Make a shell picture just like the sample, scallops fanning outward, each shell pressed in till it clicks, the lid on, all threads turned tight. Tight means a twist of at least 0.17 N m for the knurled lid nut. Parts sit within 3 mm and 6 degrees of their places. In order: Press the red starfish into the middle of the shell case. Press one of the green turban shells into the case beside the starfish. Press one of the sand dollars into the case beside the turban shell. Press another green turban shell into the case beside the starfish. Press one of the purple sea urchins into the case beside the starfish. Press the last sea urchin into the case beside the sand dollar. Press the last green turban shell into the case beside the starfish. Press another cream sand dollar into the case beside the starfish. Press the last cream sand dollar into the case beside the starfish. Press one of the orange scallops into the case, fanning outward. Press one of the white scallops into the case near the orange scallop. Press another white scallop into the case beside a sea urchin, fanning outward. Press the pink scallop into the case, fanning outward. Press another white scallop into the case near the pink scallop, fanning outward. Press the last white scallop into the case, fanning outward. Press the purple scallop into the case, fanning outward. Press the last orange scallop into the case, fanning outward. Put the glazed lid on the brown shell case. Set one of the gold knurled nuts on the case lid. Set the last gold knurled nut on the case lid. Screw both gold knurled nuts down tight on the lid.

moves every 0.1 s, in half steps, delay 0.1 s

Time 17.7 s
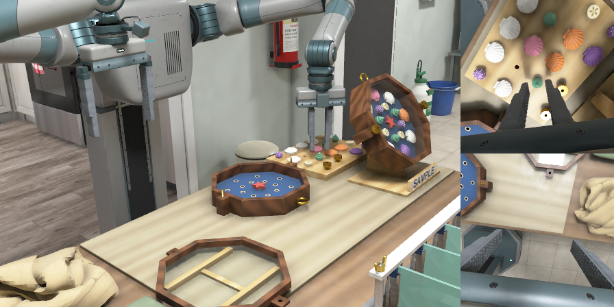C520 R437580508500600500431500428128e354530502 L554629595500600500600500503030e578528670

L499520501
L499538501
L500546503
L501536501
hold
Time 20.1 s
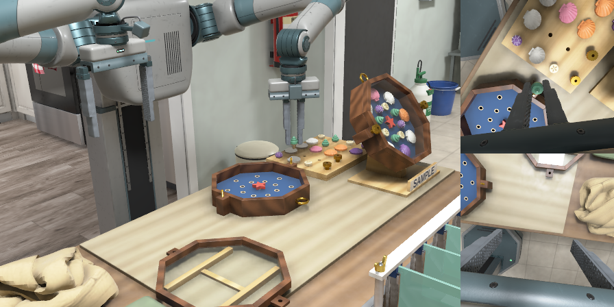C520 R437580508500600500431500428128e354530502 L532619580500600501600500503021e570521649

L384506423
L394526430
L409544440
L439550459
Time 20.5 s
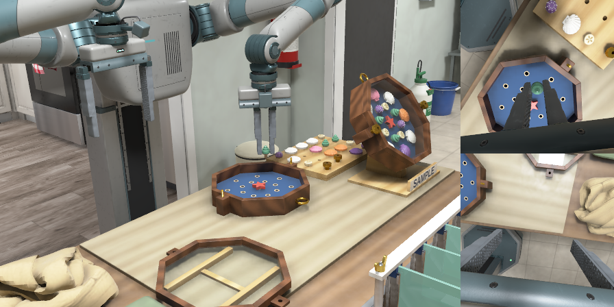C520 R437580508500600500431500428128e354530502 L510621565500600501600500503021e557523625

L466546480
L487528493
L496514501
L500502503
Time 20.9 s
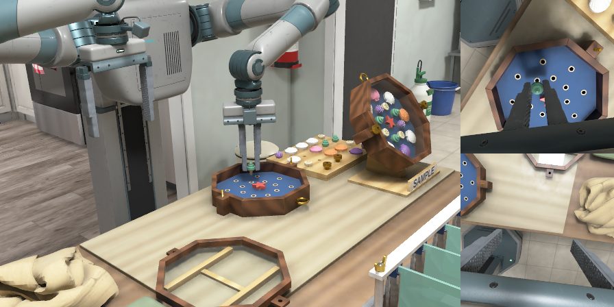C520 R437580508500600500431500428128e354530502 L504629560500600500600500503021e555528620

hold
hold
L501512504
L501526504
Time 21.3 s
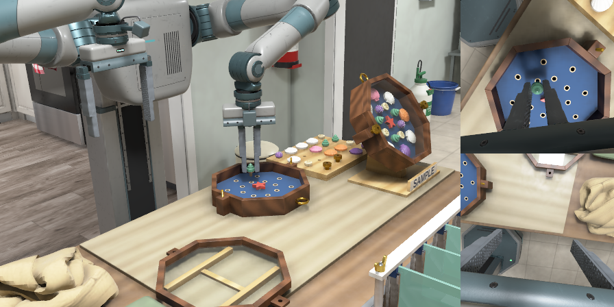C520 R437580508500600500431500428128e354530502 L504629560500600500600500502021e555528620

L501536504
L500538503
L500542503e495522489
L500544503e495524489
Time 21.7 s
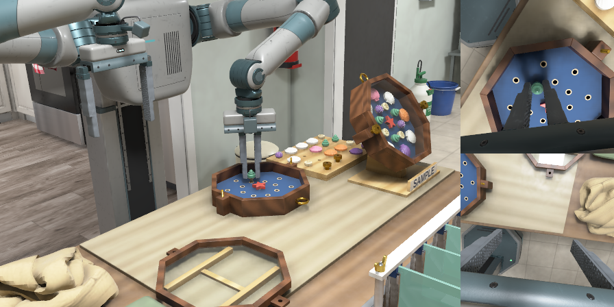C520 R437580508500600500431500428128e354530502 L504635561500600500600500503021e555532619

L500534503e497524491
Le499528493
hold
hold
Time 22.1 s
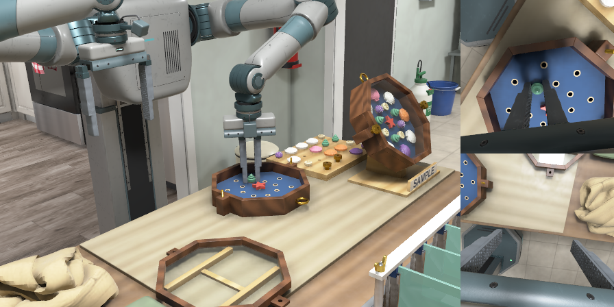C520 R436580509500600500431500428128e354530502 L504636560500600499600500503021e555533618

hold
hold
L500514503
L500502503500500500510
L500498503500500500506
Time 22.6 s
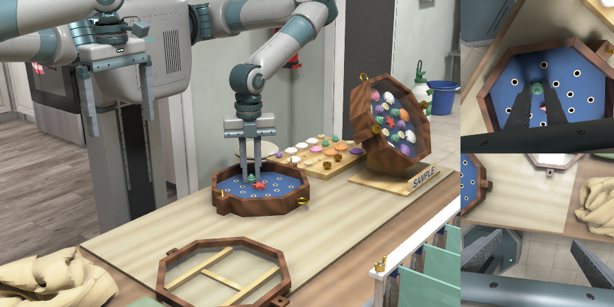C520 R437580508500600500431500428128e354530502 L504636560500600500600500503021e555533618

hold
hold
L499492504
L500484503
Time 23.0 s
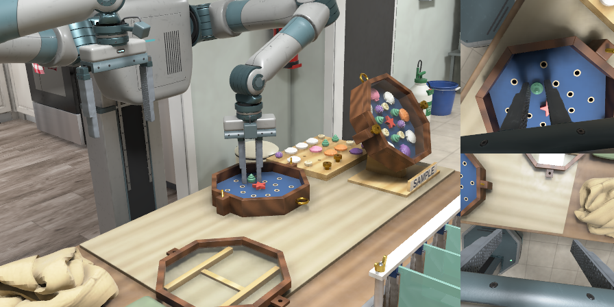C520 R437580508500600500431500428128e354530502 L504637560500600500600500502027e555533618

L503472503
L511450509500506500500
L524434519500516500503
L554432536500532500500
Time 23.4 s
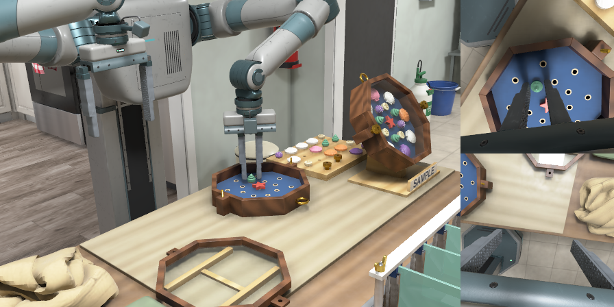C520 R437580508500600500431500428128e354530502 L505631561500600500600500501028e556528621

L585446557500546500500e554468587
L609468570500556500500e563486603
L619486577500562500500e564496613
L622496577501564501500
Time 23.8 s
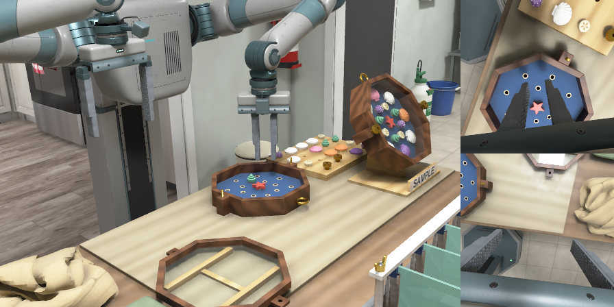C520 R437580508500600500431500428128e354530502 L517623568500600499598499479030e563524633

L619504577501564499500
L605514568501564499500
L587524558501560499500
L559530538500548500500
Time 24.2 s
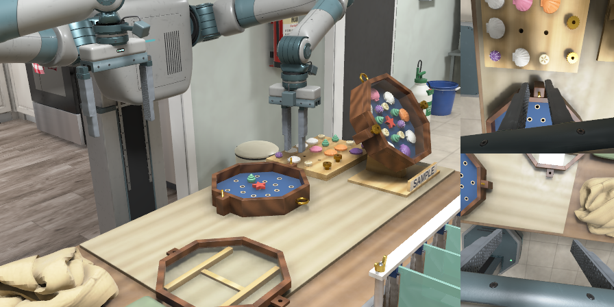C520 R437580508500600500431500428128e354530502 L539624582500600500580500440030e574527655

L535530522500534500500
L513522510
L503510506501508499500
hold
